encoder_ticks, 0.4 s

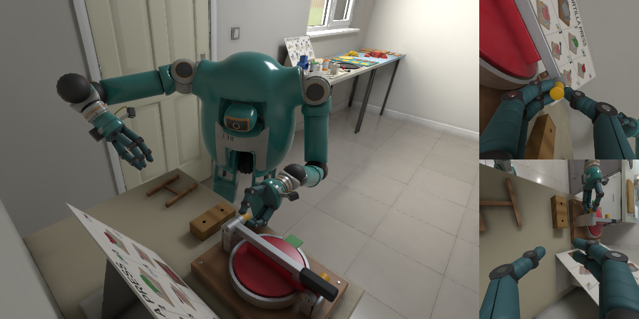R joints 57 72 -23 101 113 -80 -22, 472 -210 197, 9 66 -74, 44 64 63, 41, tips 0 -30 146, 12 29 147, -12 28 146. L joints 14 12 -13 123 -153 33 -37, 513 77 106, 86 -51 -3, -20 -38 90, 9, tips 0 13 144, 12 -15 146, -12 -12 146. Torso joints 468. Base. Camera 1029 137 579, -85 -13 -51, -17 98 4
2696,2863,1786,3203,3338,1136,1796,41,0,-30,146,12,29,147,-12,28,146,2203,2184,1904,3442,306,2420,1629,9,0,13,144,12,-15,146,-12,-12,146,468,0,0,2048

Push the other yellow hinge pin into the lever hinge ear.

2697,2864,1787,3204,3338,1136,1798,42,0,-30,146,12,29,147,-12,29,146,2196,2189,1905,3449,310,2419,1628,0,0,-16,127,12,10,134,-12,12,134,468,0,0,2048
